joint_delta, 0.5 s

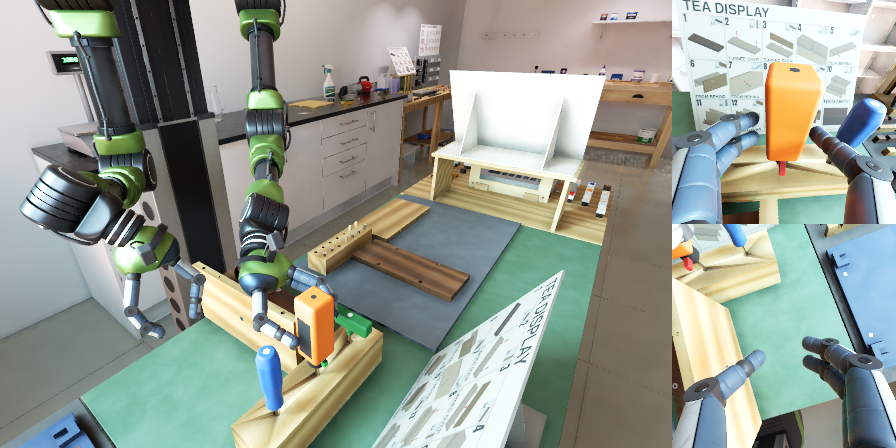R joints 36 -7 115 50 -98 71, 464 -359 145, 44 -6 -90, -23 -97 -5, 39, tips 0 -29 145, 12 28 146, -12 28 146. L joints -45 27 55 30 -10 72, 660 -255 164, 92 -12 -36, -14 -99 -1, 54, tips 0 37 145, 12 -35 146, -12 -35 146. Torso joints 727. Base. Camera 932 -538 534, -55 70 -46, 79 61 -1

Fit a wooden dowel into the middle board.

R499501499500500500501t500500500i500500500m500500500 L466367772148355939470t500484501i500516501m500516501 B500500500
